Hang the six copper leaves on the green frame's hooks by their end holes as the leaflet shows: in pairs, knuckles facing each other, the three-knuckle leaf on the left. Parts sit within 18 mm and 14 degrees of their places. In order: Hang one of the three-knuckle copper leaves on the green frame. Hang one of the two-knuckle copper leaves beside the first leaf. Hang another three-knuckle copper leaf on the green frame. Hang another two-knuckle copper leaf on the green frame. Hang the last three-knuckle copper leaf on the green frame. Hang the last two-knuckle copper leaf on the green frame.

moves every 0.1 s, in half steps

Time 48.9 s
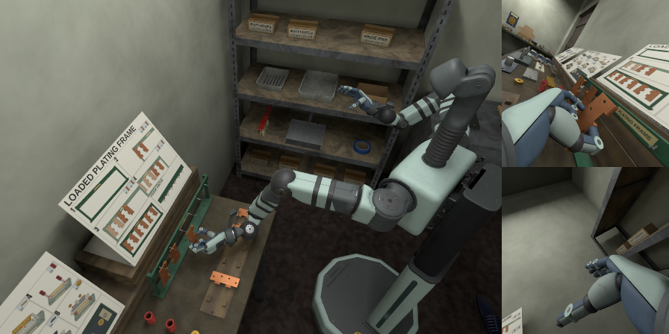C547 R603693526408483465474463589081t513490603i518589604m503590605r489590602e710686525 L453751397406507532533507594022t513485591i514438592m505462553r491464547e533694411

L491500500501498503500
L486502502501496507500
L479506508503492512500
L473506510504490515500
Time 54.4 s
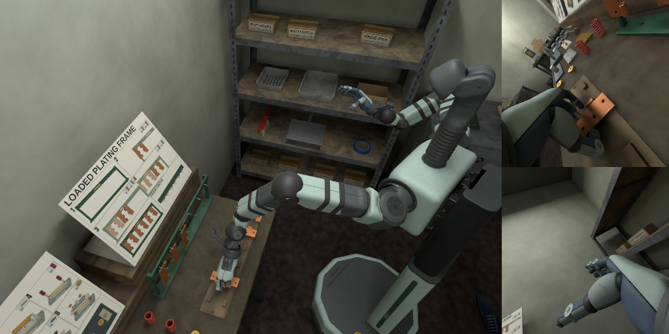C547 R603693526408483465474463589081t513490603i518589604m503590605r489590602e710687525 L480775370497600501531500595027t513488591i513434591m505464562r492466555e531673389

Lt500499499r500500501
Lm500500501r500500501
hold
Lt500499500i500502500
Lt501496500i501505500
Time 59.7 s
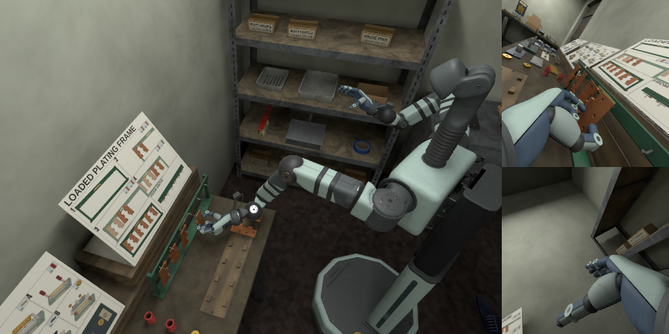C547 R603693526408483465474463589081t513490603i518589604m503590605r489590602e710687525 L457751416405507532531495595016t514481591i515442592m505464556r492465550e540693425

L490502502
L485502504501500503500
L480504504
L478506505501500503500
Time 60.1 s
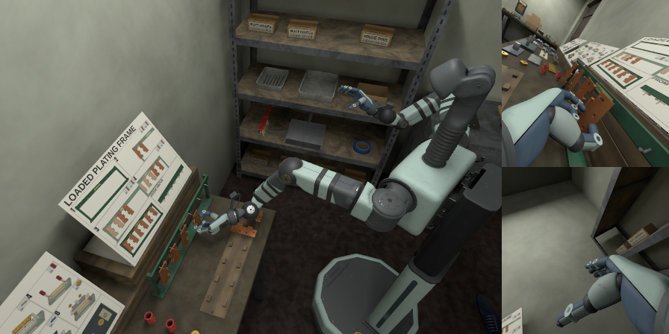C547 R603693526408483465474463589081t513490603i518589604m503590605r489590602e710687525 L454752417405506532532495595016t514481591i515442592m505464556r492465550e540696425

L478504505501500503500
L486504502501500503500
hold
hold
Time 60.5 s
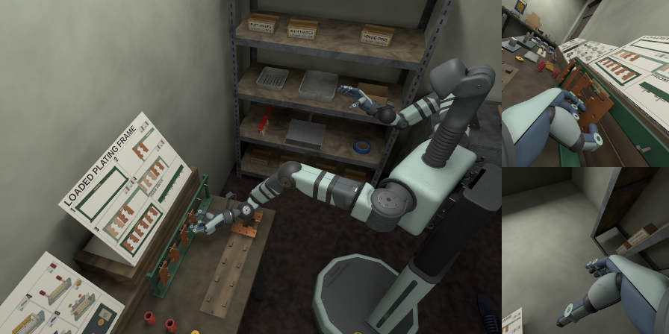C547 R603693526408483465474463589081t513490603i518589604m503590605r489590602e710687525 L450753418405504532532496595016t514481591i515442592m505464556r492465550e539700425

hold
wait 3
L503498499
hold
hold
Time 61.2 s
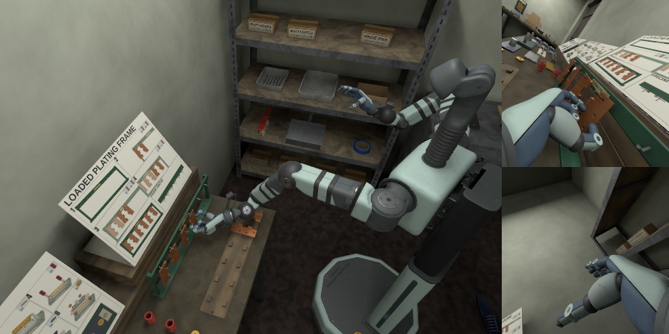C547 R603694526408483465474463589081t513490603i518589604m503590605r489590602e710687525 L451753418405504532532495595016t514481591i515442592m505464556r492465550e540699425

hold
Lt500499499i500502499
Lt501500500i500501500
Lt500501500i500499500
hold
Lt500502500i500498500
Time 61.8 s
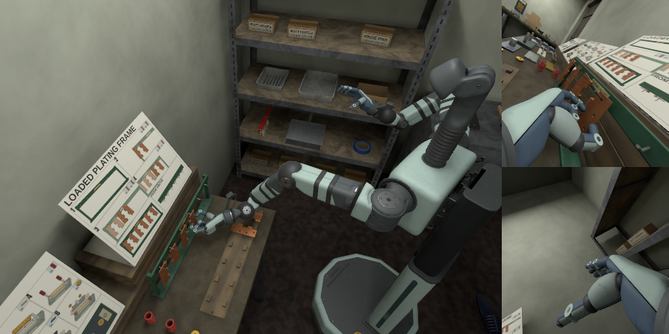C547 R603693526408483465474463589081t513490603i518589604m503590605r489590602e710687525 L451753419405504532532496595017t514482591i515441592m505464556r492465550e540699425

L501500498i500498500
Lt499505500i499494500m500500502r500500502
Lt498507500i499492500m500500504r500501503
L501498498t499508501i499491500m500500505r500501504
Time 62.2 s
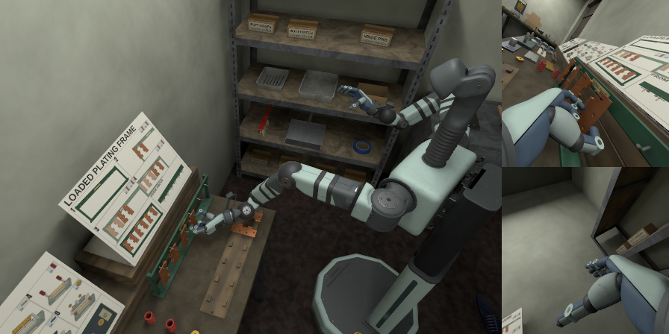C547 R603693526408483465474463589081t513490603i518589604m503590605r489590602e710687525 L451753419405504532532496595024t513487591i514435592m505464558r492466552e540700425

Li499494500
Lt500502500m500500502r500500502
hold
Lm500500501r500500501
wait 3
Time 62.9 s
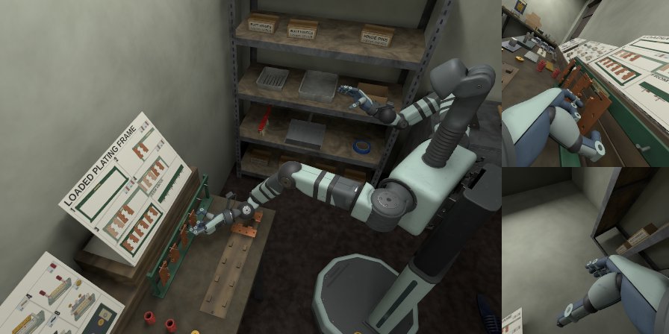C547 R603693526408483465474463589081t513490603i518589604m503590605r489590602e710687525 L451753419405504532532496595032t513492591i513430592m505464562r492466555e540700425

L506498496
L513498495
L527496495495502496500
L545496494487508485500
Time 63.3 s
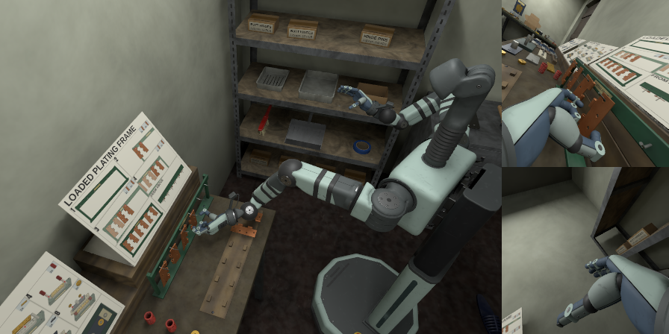C547 R603694526408483465474463589081t513490603i518589604m503590605r489590602e710687525 L454753418406508533533497594032t513492591i513430592m505464562r492466555e540698425

L552492493470518471500
L551488495452528456500e516398508
L547490498441538446500e525386503
L546492501439548446500e534388498
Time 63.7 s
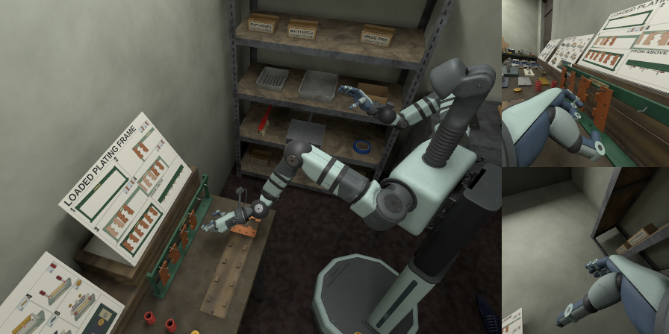C547 R603693526408483465474463589081t513490603i518589604m503590605r489590602e710686525 L465753418425550542556516581032t513492591i513430592m505464562r492466555e543677426

L544496505439554450500
L541496510439560454500
L541500517442564458500
L539500520448570460500
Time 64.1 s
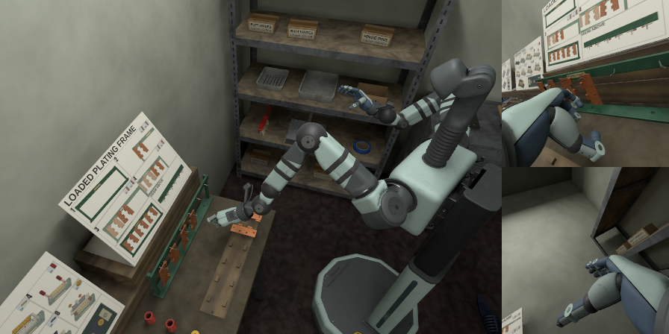C547 R603693526408483465474463589081t513490603i518589604m503590605r489590602e710687525 L475753421465586536590520539032t513492591i513430592m505464562r492466555e550659425

L540502523452576465500
L538504527456582471500e502486490
L538506527461586475500e494500493
L538508528465588480500
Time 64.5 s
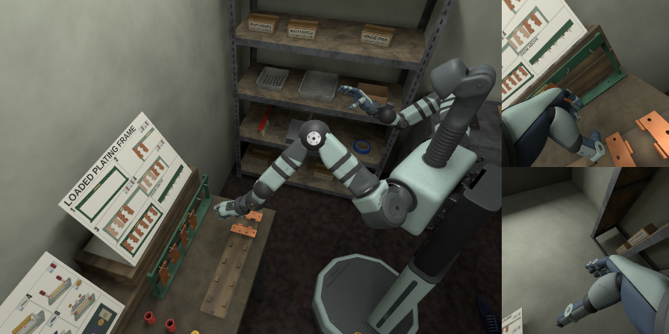C547 R603693526408483465474463589081t513490603i518589604m503590605r489590602e710686525 L484754425499599515597504476032t513492591i513430592m505464562r492466555e552655422

L538510528472590485500
L539512529479594488500
L540512527484594492500
L538514527491594496500
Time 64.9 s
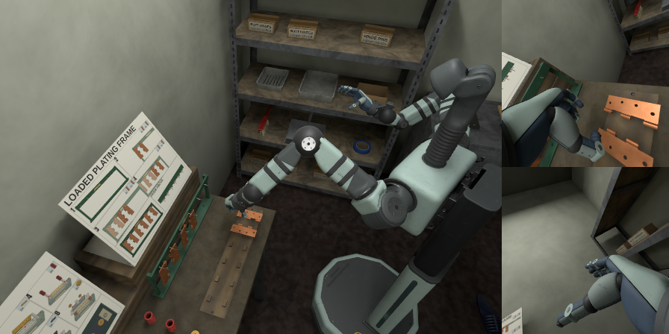C547 R603693526408483465474463589081t513490603i518589604m503590605r489590602e710686525 L493757431509599494559490420032t513492591i513430592m505464562r492466555e547658420

L537520526498596499500
L533524524504596502500
L530530521509592504500
L529538518517588506500e457558460
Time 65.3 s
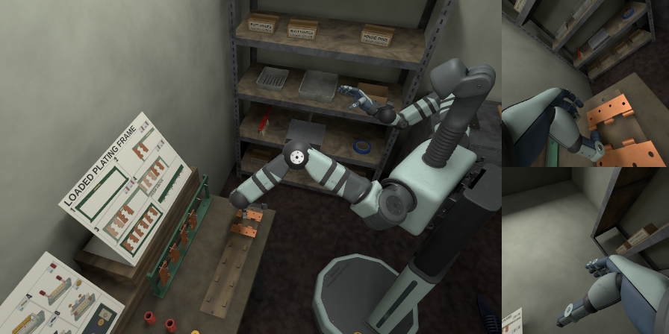C547 R603694526408483465474463589081t513490603i518589604m503590605r489590602e710686525 L500763436502600493493494400032t513492591i513430592m505464562r492466555e540668416

L523538513518568504500e463550456
L511532505510536502500e477538474
L506522501
hold
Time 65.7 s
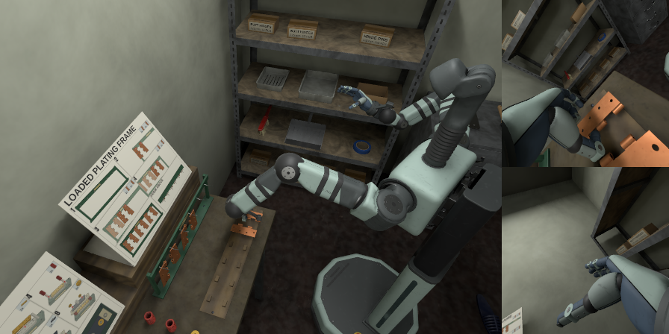C547 R603693526408483465474463589081t513490603i518589604m503590605r489590602e710686525 L502769437500600499470499405032t513492591i513430592m505464562r492466555e535676410

hold
hold
hold
L506506501502502501500
L509514504502504501500
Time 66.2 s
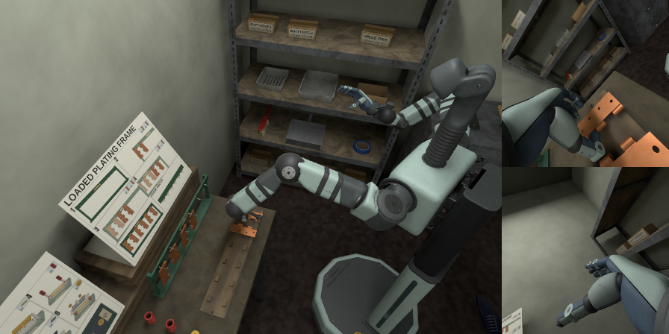C547 R603693526408483465474463589081t513490603i518589604m503590605r489590602e710686525 L503770437500600500469500405032t513492591i513430592m505464562r492466555e535676410

L509520504500504500500
L506522501500504500500
L503520499
L501514498
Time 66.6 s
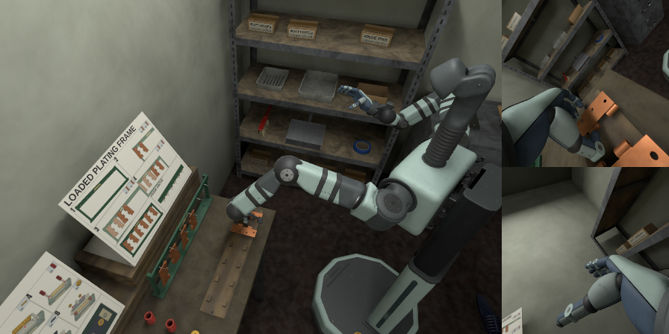C547 R603694526408483465474463589081t513490603i518589604m503590605r489590602e710686525 L504774438500600500467500406032t513492591i513430592m505464562r492466555e534680411

L501508498
hold
hold
hold
Lt500497499i500504499
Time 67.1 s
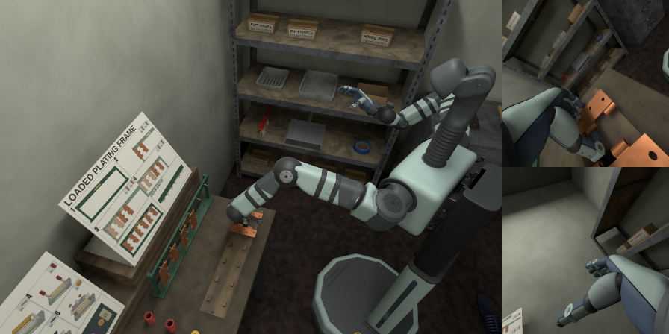C547 R603693526408483465474463589081t513490603i518589604m503590605r489590602e710686525 L504776438500600500467500406032t513491591i513430592m505464562r492466555e534681411

Lt500495499i500505499
hold
Lt501495500i501505500
Lt501496500i501505500
Lt500501500i500500501
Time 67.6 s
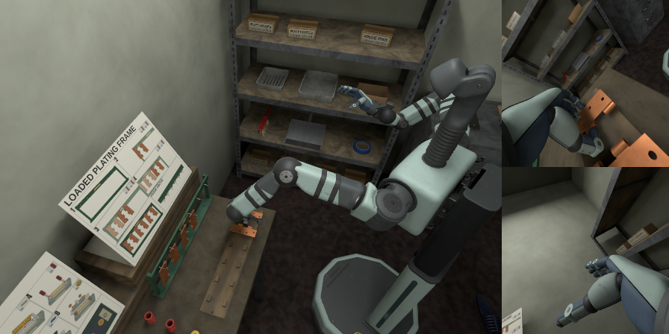C547 R603693526408483465474463589081t513490603i518589604m503590605r489590602e710686525 L504775438500600500467500406024t513486591i514436591m505464562r492466555e534681411

Lt500498499i500502499m500500499
Lt500495499i501505498m500500497r500500498
Lt500492498i501508497
Lt500493499m500500497r500500497
Lt500495500i500504500m500500497
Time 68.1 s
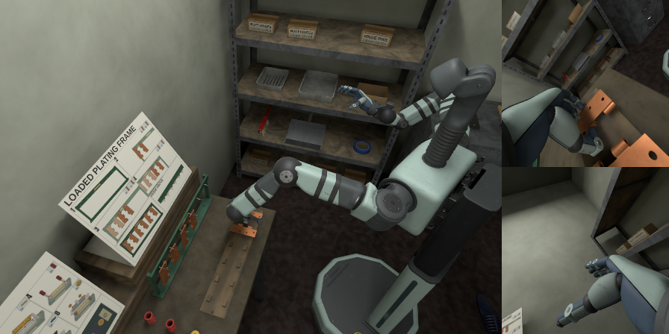C547 R603693526408483465474463589081t513490603i518589604m503590605r489590602e710686525 L504775438500600500467500406023t513485590i514437590m505464559r492466553e534681411

Lr500500498
Lt501496499m500500497r500500498
Lm500499499r500499498
hold
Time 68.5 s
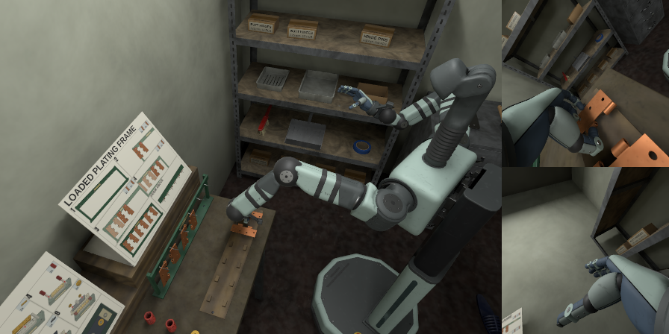C547 R603693526408483465474463589081t513490603i518589604m503590605r489590602e710686525 L504775438500600500467500406023t513485591i514437591m505463556r492466551e534681411

L501496498
L501490498
L501476498497492501500
L499456497494480499500
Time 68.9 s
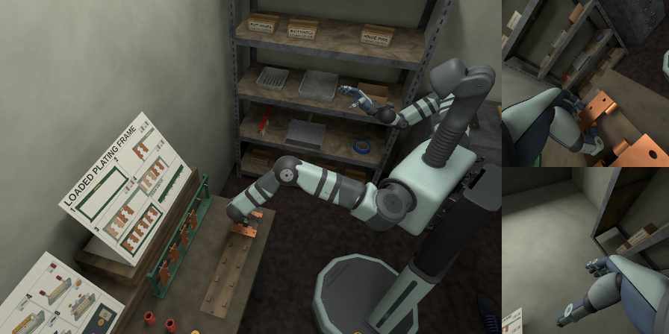C547 R603694526408483465473463589081t513490603i518589604m503590605r489590602e710686525 L503773438500600499469499405023t514485590i513437591m505463556r492465550e535678411

L495448496490458498500
L492452494487430499500
L488460492487412499500t500495499i501506498
L486464491491408500500
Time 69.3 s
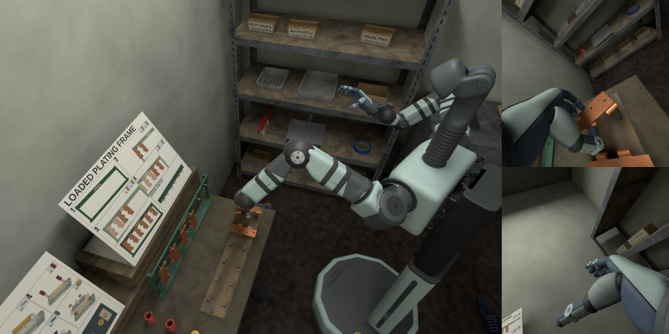C547 R603693526408483465474463589081t513490603i518589604m503590605r489590602e710686525 L501763437504600492515492402023t514485590i513437591m505463556r492465550e542663415

L483466490499406502500
L480466486506406505500t500493499i501508498m500500499r500499499
L476470485514408509500
L474472484519410511500t500492498i501509497m500500498r500499498
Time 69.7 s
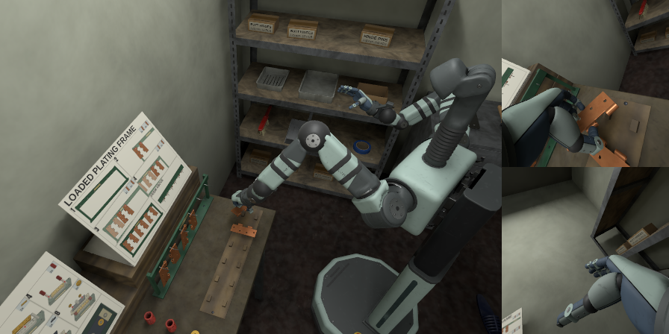C547 R603693526408483465474463589081t513490603i518589604m503590605r489590602e710686525 L496756435504600500576497435022t513485591i513437592m505463556r492464549e552652420

L473476481526412514500t501491498m500500498
L473480483534414518500
L473482483538418522500
L471484482541422526500
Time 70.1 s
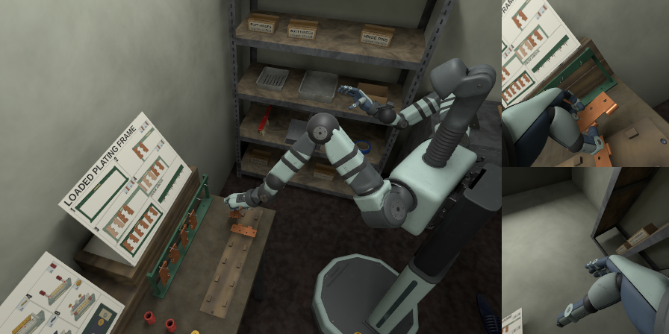C547 R603693526408483465474463589081t513490603i518589604m503590605r489590602e710686525 L490752433486597522599516494022t513485591i514437592m505463554r492464548e558650424

L470488484544428529500
L471490487548434533500
L470494488551438537500
L469496490556442541500
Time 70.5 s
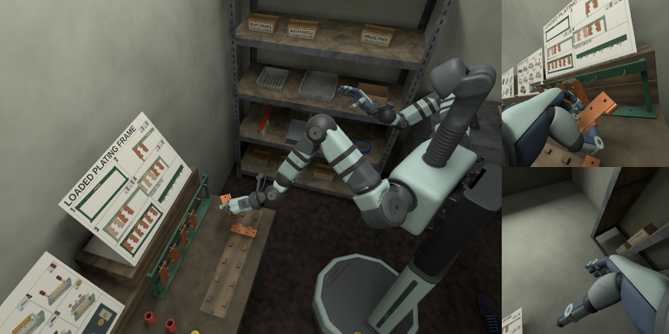C547 R603694526408483465474463589081t513490603i518589604m503590605r489590602e710686525 L483750431451578538583528549022t513485591i514437591m505463554r492464548e558660433

L467498491558446546500
L466500493562450553500
L464504497563456555500
L461508499558464555500
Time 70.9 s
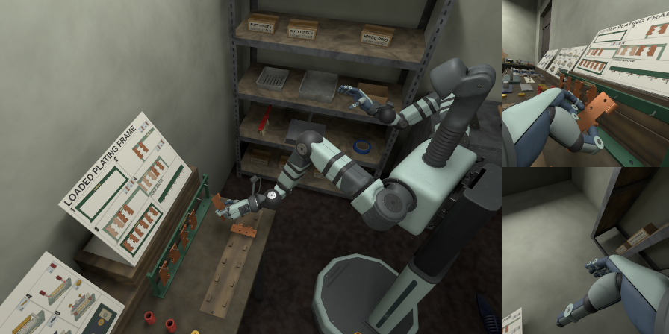C547 R603694526408483465474463589081t513490603i518589604m503590605r489590602e710686525 L474750430416536540548520585022t513485591i514437591m505463554r492464548e553682439

L458510500550472549500
L467506500530484529500
L479502502
L491498500
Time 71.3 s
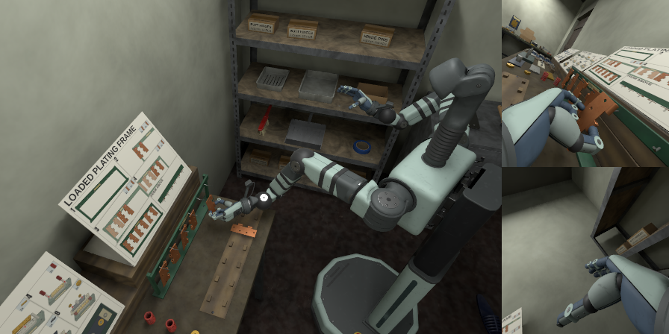C547 R603694526408483465474463589081t513490603i518589604m503590605r489590602e710686525 L467751431406507532533508594022t513485591i514437591m505463554r492464548e551698439

hold
hold
hold
L496502500
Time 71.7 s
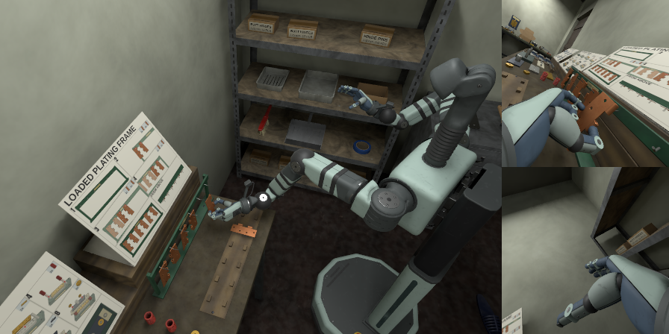C547 R603694526408483465474463589081t513490603i518589604m503590605r489590602e710686525 L467751431406507533533508594022t513485591i514437591m505463554r492464548e551699438

L492504503
L492504503
L493502501
L494500499
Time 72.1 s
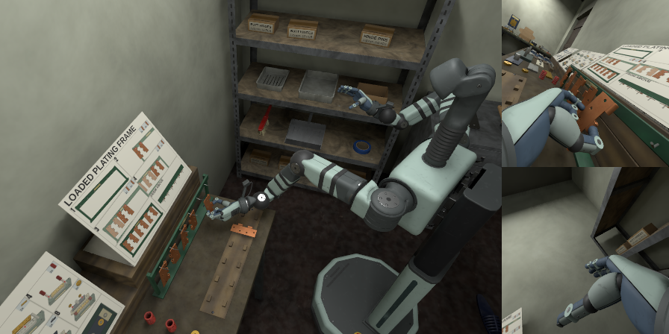C547 R603694526408483465474463589081t513490603i518589604m503590605r489590602e710686525 L465752432406507533533508594022t513485591i514437591m505463554r492464548e551700438

L494500499
L491500500501500503500
L488502501502498505500
L481506502503496508500
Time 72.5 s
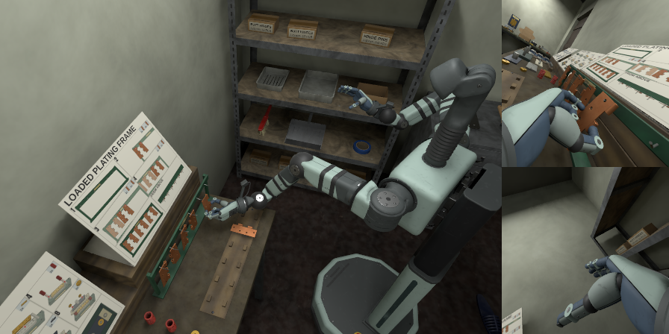C547 R603693526408483465474463589081t513490603i518589604m503590605r489590602e710686525 L463752433405505532533508594022t513484591i514437591m505463554r492464548e550703438

L475506506503494512500
L471506506502492514500
L473506505503494512500
L483502503501496507500
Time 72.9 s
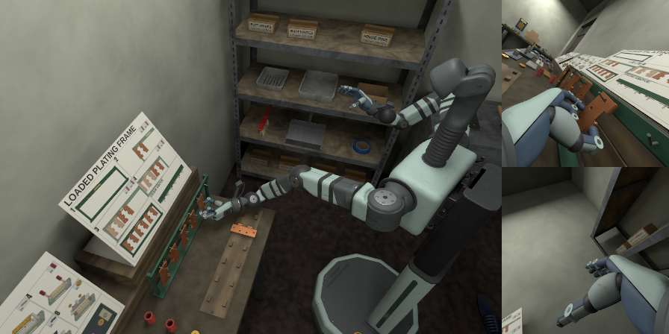C547 R603694526408483465474463589081t513490603i518589604m503590605r489590602e710686525 L457754434404496528527509596022t513484591i514437591m505463554r492464548e551716434

hold
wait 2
Lm500499499r500500499
L502500496t500495500i501505500m500500501r500501501
Lt500503502i500497502m500500505r500501504
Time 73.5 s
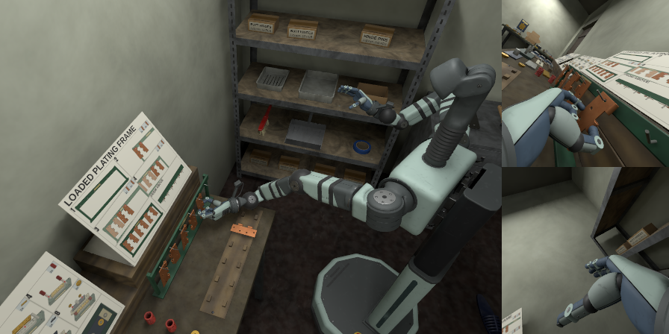C547 R603693526408483465474463589081t513490603i518589604m503590605r489590602e710686525 L456754435404495527527509596022t514484591i514437592m505462554r492465548e551719433

Lt499509503i499491503m500502507r500500506
Lt499510502i499489502m500501507r500501505
Lt499507501i499493501r500501504
L501498498
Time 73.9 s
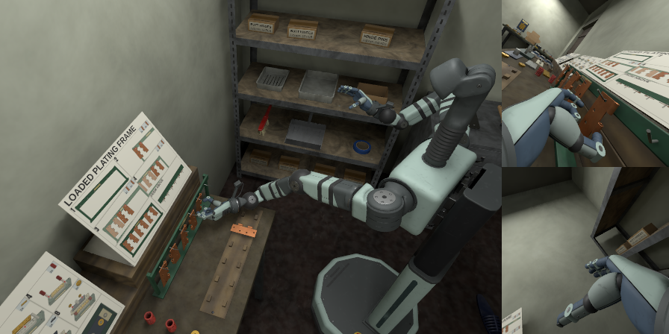C547 R603694526408483465474463589081t513490603i518589604m503590605r489590602e710686525 L456754435404495527527509596035t513494594i513428594m505464562r492466555e551719433

hold
hold
hold
L503498497
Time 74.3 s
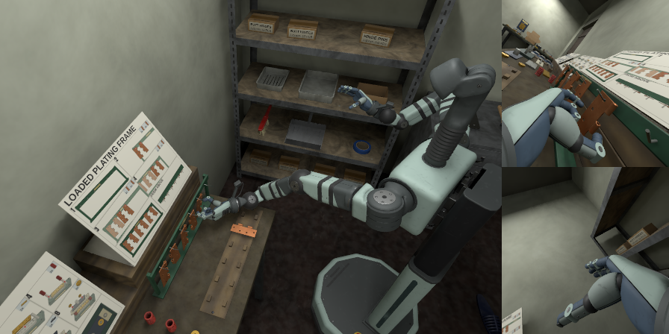C547 R603694526408483465474463589081t513490603i518589604m503590605r489590602e710686525 L456754435404495527527509596036t512494594i513427594m505464562r492466555e551719433

L511498496
L519498493498502499500
L532498488490504489500
L542496484480508476500
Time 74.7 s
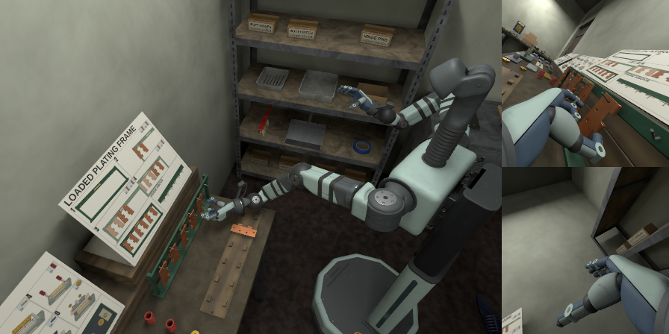C547 R603694526408483465474463589081t513490603i518589604m503590605r489590602e710686525 L461754433404502529529513595036t512494594i513427594m505464562r492466555e551713436

L541492483467516463500e491392516
Re497500501 L534492485457522454500e491386505
L532494484449528448500
L533494482442536445500
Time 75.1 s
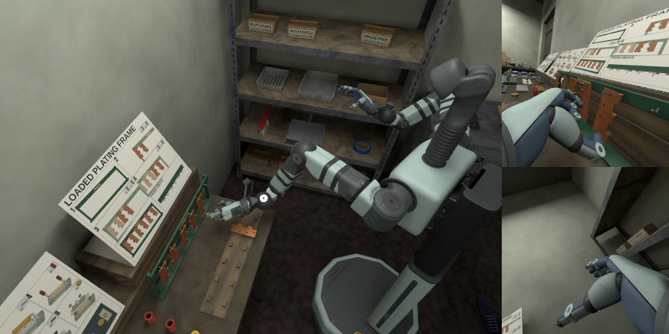C547 R603694526408483465474463589081t513490603i518589604m503590605r489590602e710687525 L468754431419545538553529580036t512494594i513427594m505464562r492466555e550688438

L533496482439544446500
L533498482440550448500e522396481
L532500484442556454500e523414480
L533500486445562457500e514432474
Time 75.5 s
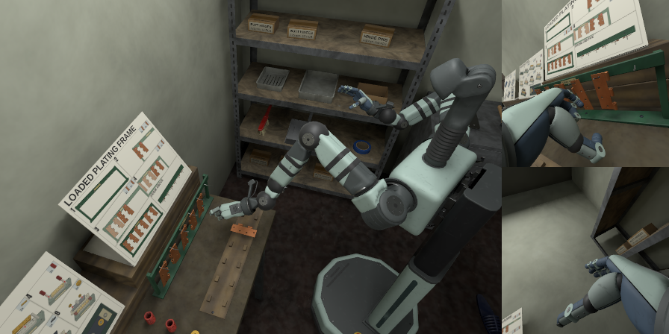C547 R603693526408483465474463589081t513490603i518589604m503590605r489590602e710687525 L476754428456583533587532537036t512494594i513427594m505464562r492466555e554666434

L532504488450566461500
L530504492452572465500
L532506493457578469500
L532506493462584473500
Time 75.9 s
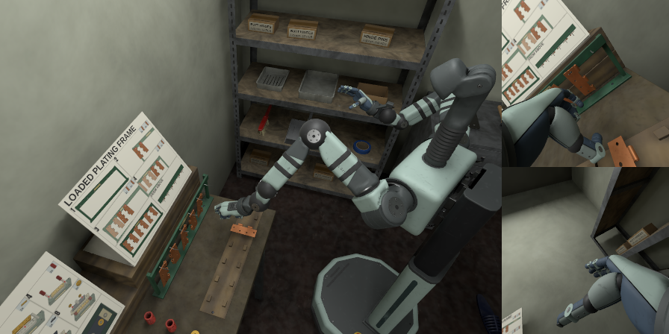C547 R603693526408483465474463589081t513490603i518589604m503590605r489590602e710686525 L483755425489598514597514478036t512494594i513427594m505464562r492466555e553658426

L532508493468588479500
L535512492473592483500
L533514491478592485500
L531516490485594489500e458538467
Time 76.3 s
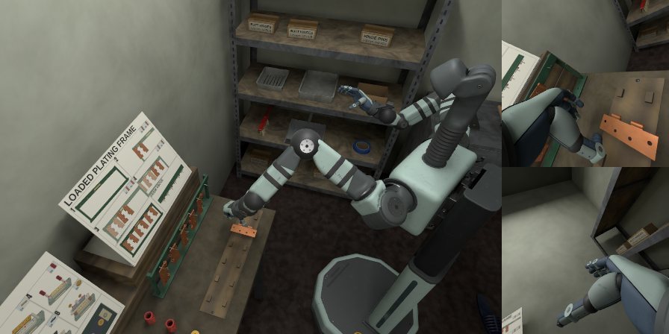C547 R603693526408483465474463589081t513490603i518589604m503590605r489590602e710686525 L491757422504600495561494421036t512494594i513427594m505464562r492466555e546660418

L529520489494596495500
L529526489502594496500e454548448
L527530490508592497500e454544428
L521534492515592500500e455548411
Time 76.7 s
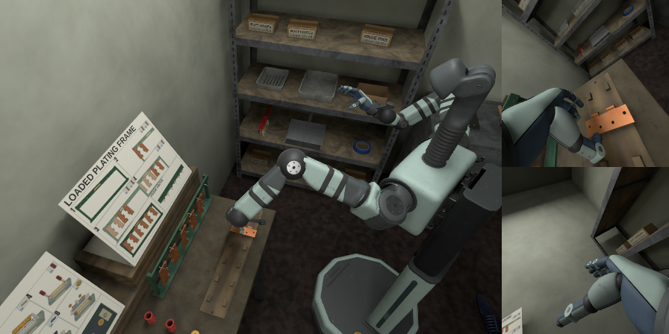C547 R603693526408483465473463589081t513490603i518589604m503590605r489590602e710686525 L497763420502600494496494400036t512494594i513427594m505464562r492466555e536669407

L514534493516574503500e464550422
L507530494510540502500e480538453
L505522498504514500500e490526480
L504510502500504500500e496512494
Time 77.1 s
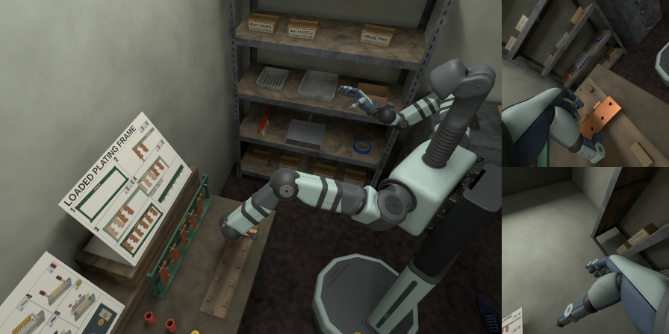C547 R603693526408483465474463589081t513490603i518589604m503590605r489590602e710687525 L498770419500600501469501405036t512494594i513427594m505464562r492466555e531677396

hold
hold
hold
L503506499t500497498i500503497
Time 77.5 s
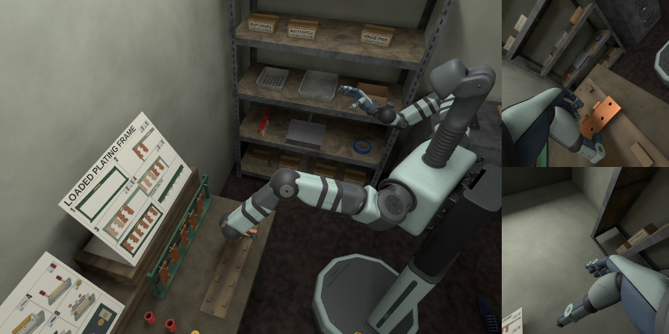C547 R603693526408483465474463589081t513490603i518589604m503590605r489590602e710687525 L498770419500600500469500405036t512494594i513428594m505464562r492466555e531677396

L504514500t500495497i500505497
L502518501500502500500t501495497i501505497
L502520501t500499500i500501500
L501518498t501495499i501505499m500500499r500500499
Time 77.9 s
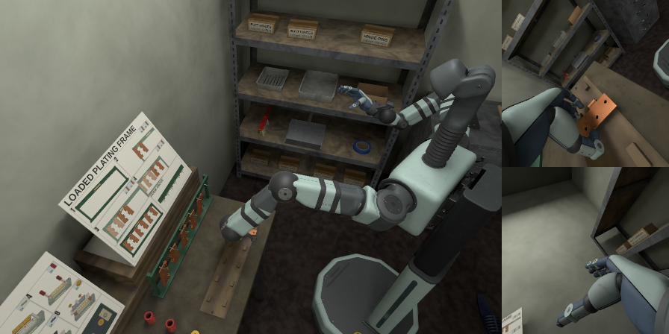C547 R603693526408483465474463589081t513490603i518589604m503590605r489590602e710687525 L498774420500600500468500405029t513490591i513432592m505464562r492466555e530680396

L501512498t500498500i500501500m500500501r500500501
L503506499t500495499i500504499m500500499r500500499
Lt500500499i500499501m500500501r500500501
Lt500501500i500499500
hold
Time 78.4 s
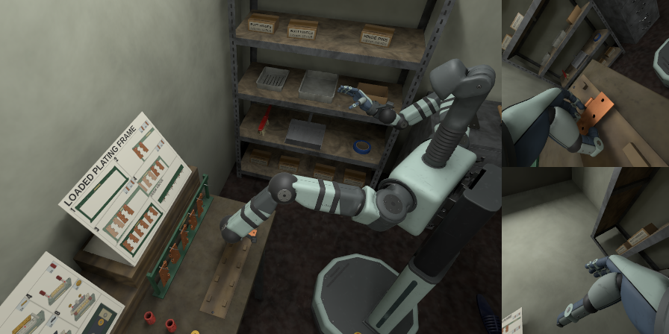C547 R603693526408483465474463589081t513490603i518589604m503590605r489590602e710687525 L498775420500600500468500405025t513487590i513434591m505464563r492466556e530682396

L501498498t500500501i500502500
Lt501496500i501505500
Lt501495500
Li501505500
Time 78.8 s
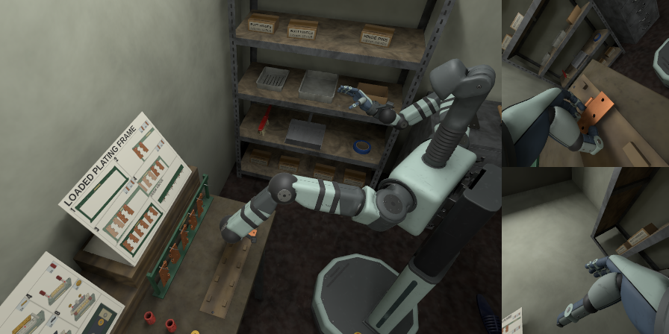C547 R603693526408483465474463589081t513490603i518589604m503590605r489590602e710687525 L498775419500600500468500405020t514484591i514439591m505464563r492466556e530682395

Li500505500
Li500505500
Lt500501499i500501499
Lt500497499i501503499m500500498r500500498
Lt500494498i501506497m500500497
